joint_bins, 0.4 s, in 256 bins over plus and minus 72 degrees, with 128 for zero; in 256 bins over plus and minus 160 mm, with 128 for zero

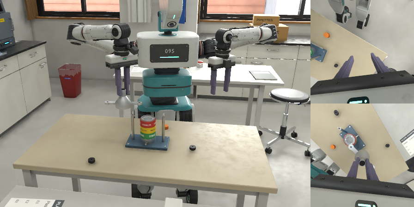R joints 123 45 -105 95 -66 98 18, 459 -240 248, 0 -1 -100, 51 -86 0, 25. L joints 125 55 -104 124 114 -92 91, 349 220 203, 0 0 -100, -42 91 0, 69. Torso joints 314. Base. Camera 1684 -201 693, -92 8 -38, 8 100 0

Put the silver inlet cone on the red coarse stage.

125 105 129 119 132 122 149 31 128 128 128 128 128 128 128 137 129 128 128 128
